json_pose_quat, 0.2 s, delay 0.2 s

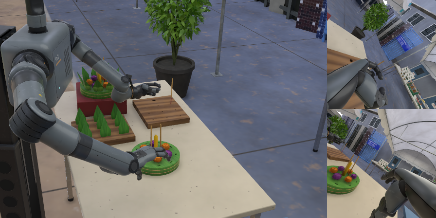R 470 -165 173, 29 41 -87, 66 57 49, 96, tips 17 -13 122, 29 106 123, 6 107 125, -18 107 121. L 472 479 182, 100 -3 -2, -2 -97 23, 9, tips 17 -28 108, 26 -64 109, 6 -44 75, -13 -40 67. Base. Camera 547 -1357 1038, -3 88 -47, 100 5 3
{"right": {"position": [0.470, -0.165, 0.173], "rotation": [0.053, 0.388, 0.885, 0.253], "gripper": 0.096, "thumb": [0.017, -0.013, 0.122], "index": [0.029, 0.106, 0.123], "middle": [0.006, 0.107, 0.125], "ring": [-0.018, 0.107, 0.121]}, "left": {"position": [0.472, 0.479, 0.182], "rotation": [0.092, 0.710, 0.074, 0.694], "gripper": 0.009, "thumb": [0.017, -0.028, 0.108], "index": [0.026, -0.064, 0.109], "middle": [0.006, -0.044, 0.075], "ring": [-0.013, -0.040, 0.067]}, "base": [0.000, 0.000, 0.000]}

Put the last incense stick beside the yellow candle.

{"right": {"position": [0.470, -0.165, 0.172], "index": [0.029, 0.106, 0.124]}, "left": {"position": [0.484, 0.586, 0.154], "rotation": [0.092, 0.710, 0.079, 0.694], "thumb": [0.018, -0.029, 0.108], "index": [0.025, -0.064, 0.109], "middle": [0.006, -0.044, 0.074]}}
